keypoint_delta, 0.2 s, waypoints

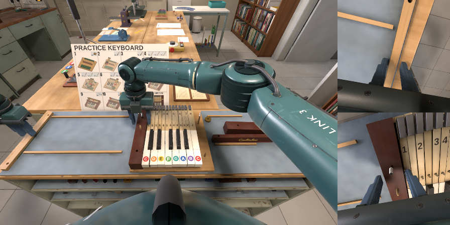R -107 415 374, 1 100 -6, 100 -1 1, 49. L -549 446 340, 0 100 -1, -100 0 0, 27. Base. Head 0 45. Camera 488, 0 70 71, 100 0 0

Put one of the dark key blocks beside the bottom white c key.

R501497500495500500505500500 L500500500 B500500500 E500500
